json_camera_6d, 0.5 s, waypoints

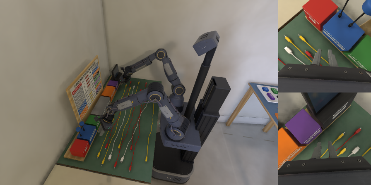R -169 -93 1487, -35 45 82, 75 -39 53, 20. L -271 283 1037, -45 80 40, -49 -60 64, 20. Base. Camera 988, 4 -76 -65
{"right": {"position": [-0.169, -0.093, 1.487], "rotation": [-0.560, -0.805, 0.196, 0.750, -0.391, 0.533], "gripper": 0.020}, "left": {"position": [-0.271, 0.283, 1.037], "rotation": [-0.749, -0.089, -0.657, -0.489, -0.595, 0.638], "gripper": 0.020}, "base": [0.000, 0.000, 0.000]}

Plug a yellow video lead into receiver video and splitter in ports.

{"right": {"position": [-0.150, -0.108, 1.538], "rotation": [-0.134, -0.911, 0.390, 0.983, -0.073, 0.167], "gripper": 0.020}, "left": {"position": [-0.274, 0.350, 0.990], "rotation": [-0.414, 0.168, -0.895, -0.875, -0.343, 0.341], "gripper": 0.020}, "base": [0.000, 0.000, 0.000]}
